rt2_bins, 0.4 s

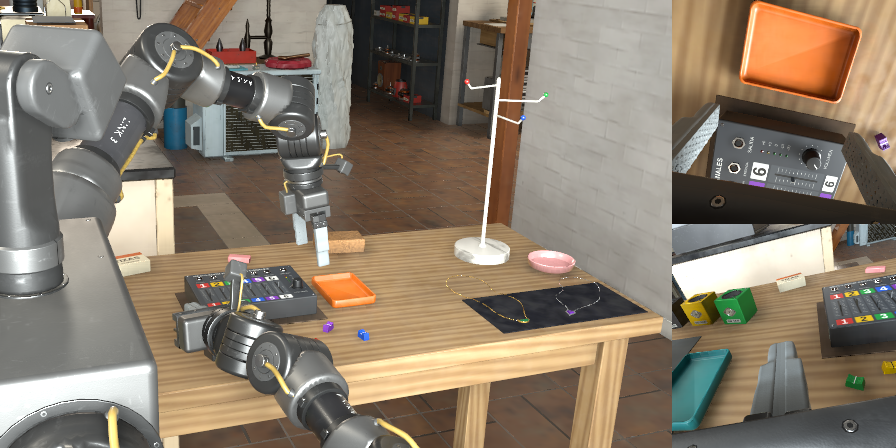R 281 409 950, -14 97 -17, 99 14 0, 0. L 538 605 955, 14 0 -99, 0 -100 0, 104. Camera 43 -731 1483, 36 88 -32, 93 -36 4

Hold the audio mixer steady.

0 128 128 128 128 128 128 255 129 128 109 128 128 128 14
